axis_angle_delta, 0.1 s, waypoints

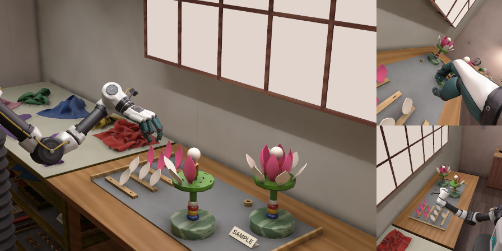R 519 -506 223, 15 -31 -94, 20 -92 34, 23, tips 15 28 125, 24 65 125, 7 66 125, -10 41 66, -22 39 60. Base. Camera -727 -1859 915, 68 65 -33, 69 -72 1

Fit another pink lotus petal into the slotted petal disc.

position: 3.5 4.8 -2.0; rotation: -0.22 0.56 0.80 16.3; gripper: 2.4; thumb: 0.0 -0.1 0.0; index: 0.0 0.0 0.0; middle: 0.0 0.0 0.0; ring: 0.0 0.0 0.0; little: 0.0 0.0 0.0
base: 0.0 0.0 0.0
